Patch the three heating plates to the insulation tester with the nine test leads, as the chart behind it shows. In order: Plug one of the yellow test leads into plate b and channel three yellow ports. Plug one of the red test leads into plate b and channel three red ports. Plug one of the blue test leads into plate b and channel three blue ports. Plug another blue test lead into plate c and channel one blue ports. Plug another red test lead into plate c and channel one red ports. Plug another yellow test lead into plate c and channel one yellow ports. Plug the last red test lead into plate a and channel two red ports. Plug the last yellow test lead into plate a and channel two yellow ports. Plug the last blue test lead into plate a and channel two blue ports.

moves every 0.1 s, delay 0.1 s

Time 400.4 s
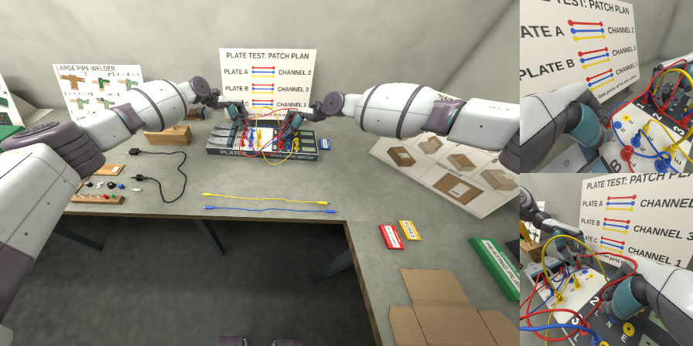C552 R530623407449585485470499596000t520554651i528565654m509553590e627547299 L486624424544585472447500415000t522454653i525428654m509444579e392567319

Rt503511496i499486494m500500496
Rt504512495i499485493m500500496
Rt506513495i503483493m499500496
Rt506514495i503482493m499500496
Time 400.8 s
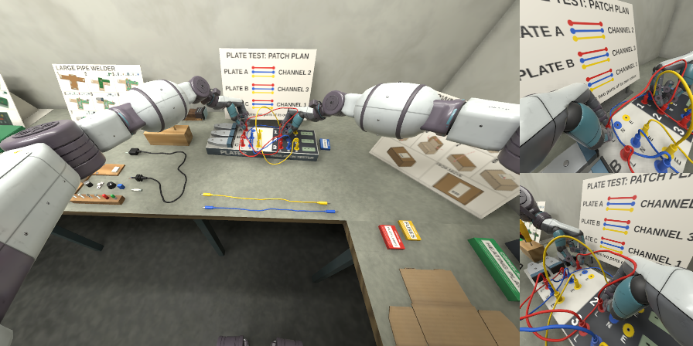C552 R530623407449585485470499595000t517553651i525565654m509554585e627547299 L486624424544585472447500415000t522454653i525428654m509444578e392567319

Rt506515494i503482492m499500496
Rt506513495i503484493m500500498
Rt505502499i501495497m500499503
Rt505490502i499508500m499500508
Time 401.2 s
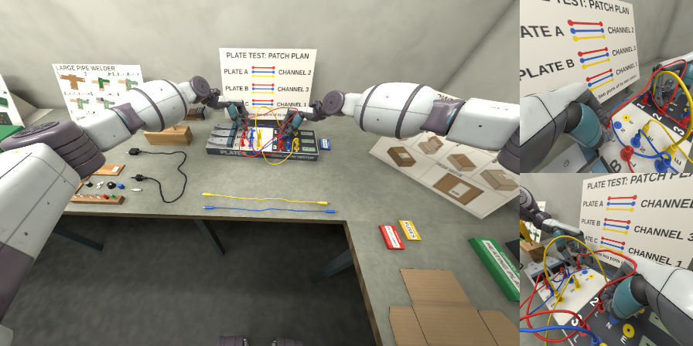C552 R530623407449585485470499595000t517553650i525566653m509554585e627547299 L486624424544585472447500415000t522454653i525428655m509444578e392566319

Rt504485503i498512501m499500509
Rt503485503i498513502m499501508
R494503498t503489502i499510502
Rt501497500i499507501m499502504 Lt505478492i503522491
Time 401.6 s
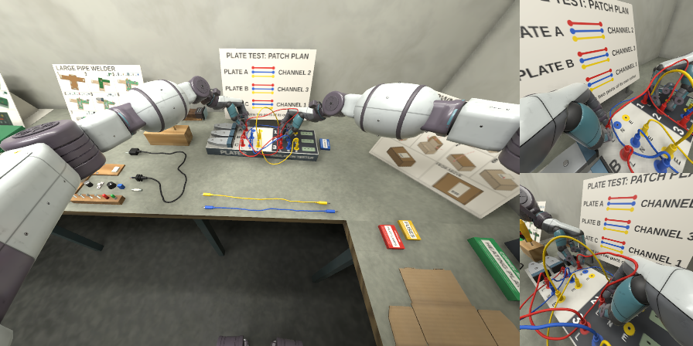C552 R530623407449585485471499596009t522537654i523579655m509553592e627547299 L486624424544585472447500415000t521454653i525428655m509444578e392567319

Rm499502504
Rt499502500
Ri500501500 L499500501
Rm499502502
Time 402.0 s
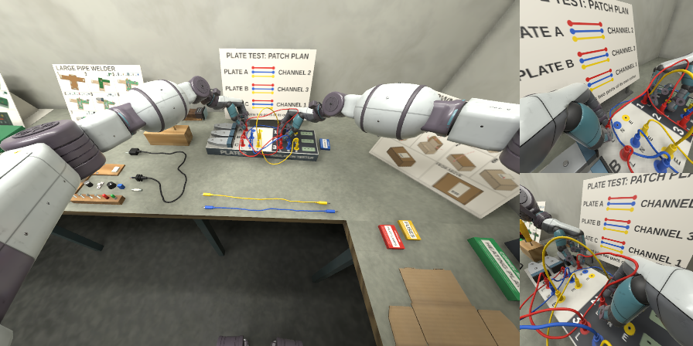C552 R530623407449585486471499596009t521538654i523581655m509554594e628547299 L486624424544585473447500415000t522454653i524428654m509444578e392567319

Ri500499500
Rm499502501
Ri500499500
hold
Ri500499500
Rm500502501
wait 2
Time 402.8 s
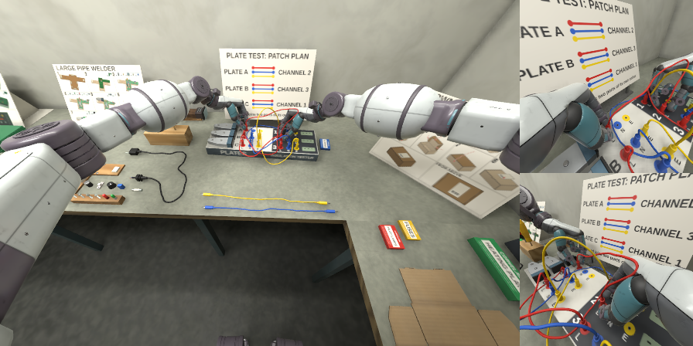C552 R530623407449585486471499596007t521538654i523578655m509555593e627547299 L486624424544585472447500415000t522454653i524428654m509444578e392567319

R494502498
R495502497
hold
Rm499501501
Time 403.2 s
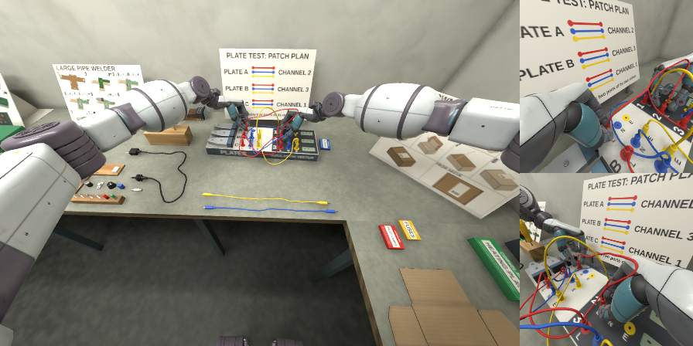C552 R530623406449585485471499596007t521538654i524577654m508555594e628547299 L486624424544585472447500415000t522454653i524428654m509444578e392567319

hold
Ri500500499
hold
Rm499500500
Rt500505500i500498501m500499500
Rt500506500m500499499
Rt500506500i500497501
Rt500506500i501495500
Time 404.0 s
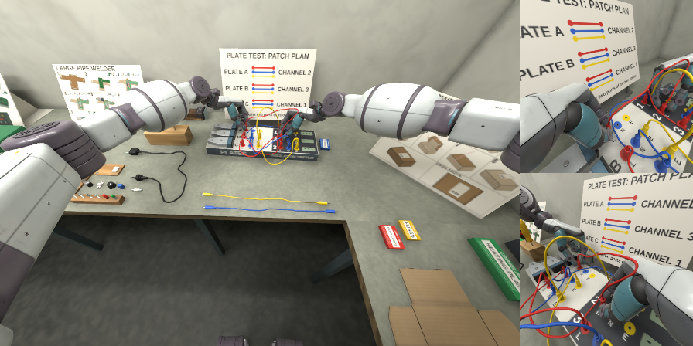C552 R530623406449585485470499596001t521543654i524575655m509554593e628547299 L486624424544585472447500415000t522454653i524428654m509444578e392567319

Rt500506500i501494500
Rt500501500
Rt501511497i502489497m500500499
Rt502521493i503480493m500500496
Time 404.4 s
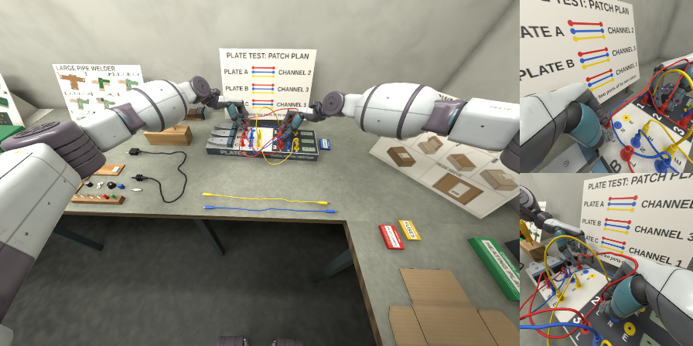C552 R530623406450585485470499595000t521546654i524572656m509554592e628547299 L486624424544585472447500415000t522454653i524428654m509444578e392567319

Rt503529489i505473489
Rm500500496
Rm500500496
Rm500500496
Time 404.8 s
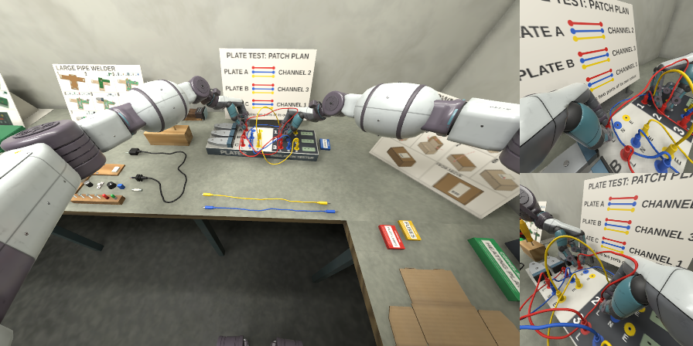C552 R530623406450585485470499595000t520548654i524571655m509555588e628547299 L486624424544585472447500415000t522454653i524428654m509444578e392567319

Rm500500496
hold
Rm500500496
hold
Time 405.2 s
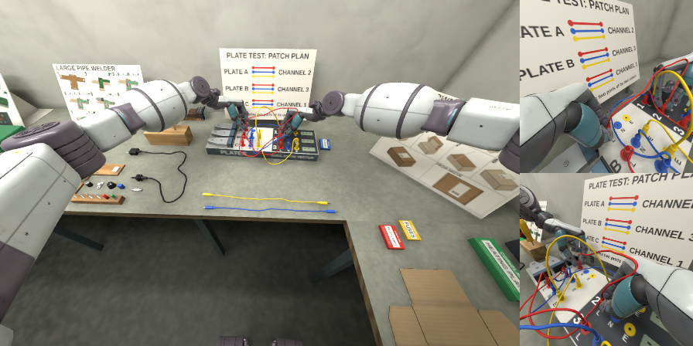C552 R530623406450585485469499595000t520548654i524571655m509555584e627547299 L486624424544585472447500415000t522454653i524428654m509444578e392567319

hold
R496506497m500500496 L499503500
R496508498 L499506500
R497511498 L499510500
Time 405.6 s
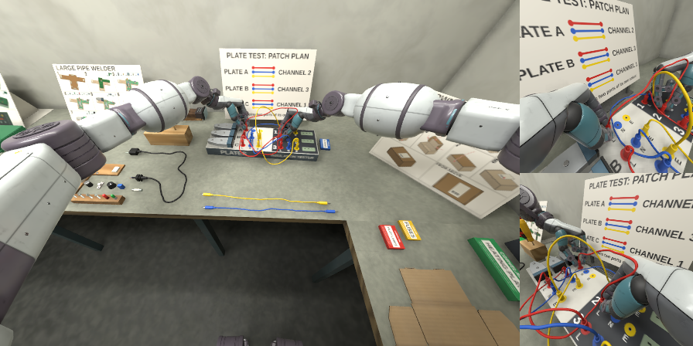C552 R530623407450585485469499595000t520548654i524571655m509556581e627548300 L486624425545585473447500415000t523454653i524428654m509444578e392567320

R497513498 L499512501
L499512501
R497513498
hold
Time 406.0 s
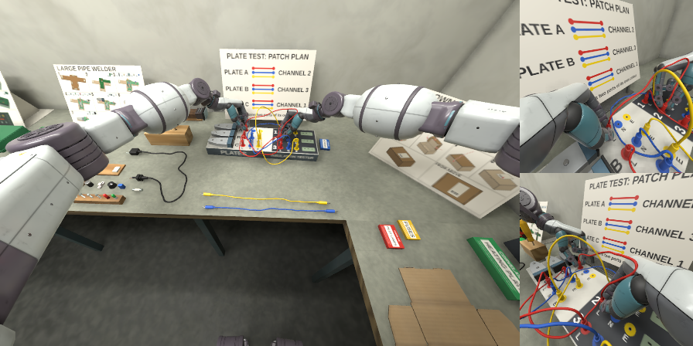C552 R530624407450585485469499595000t520548654i524570655m509556580e627549300 L486625425545585473447501415000t524454653i524429654m509444578e393568320

hold
R497506498 L500504500
R497501498 L500500500
R496500498 L500499500
hold
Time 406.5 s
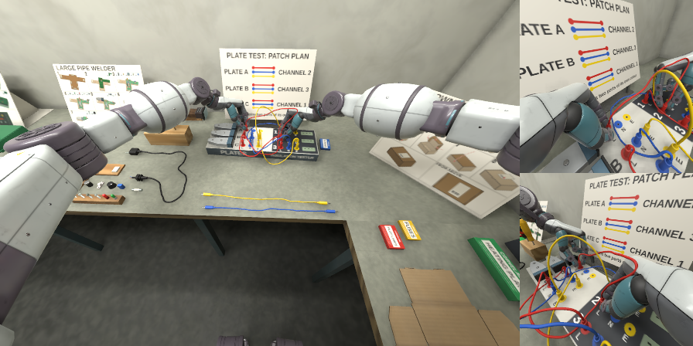C552 R530623406450585484469499595000t519548653i524570655m509556580e627548299 L486625424545585472447500415000t523454653i524429654m509444578e392567319

hold
Lt502477492
hold
L499500500
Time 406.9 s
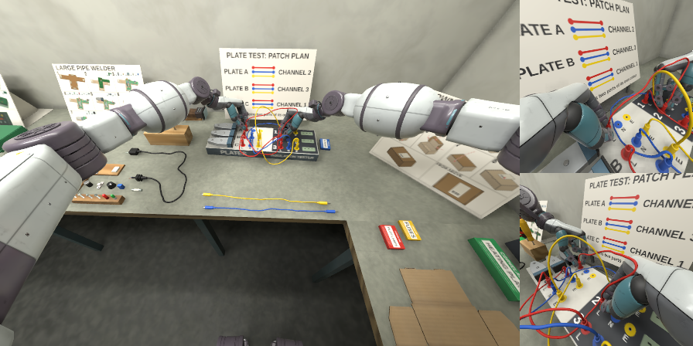C552 R530623406450585484469500595000t519549653i524570655m509556580e627548299 L486625424544585473447500415000t523454653i524429654m509444578e392567319

Rm500500498
Rt504517493i503482492m500499501
Rt504502498i501496497m500498508
Rt503491500i499506499m499498511
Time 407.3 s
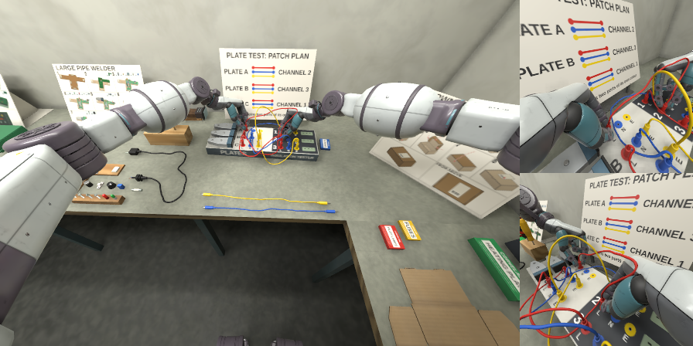C552 R530623406450585484469500595000t518548653i524571655m509555583e627548299 L486625424544585472447500415000t523454653i524429654m509444578e392567319

Rt503490500i499507500m499500506
Rt503490501i499507501m499500504
Rt501495501i499506501m500501505
Rt500499500m500501506
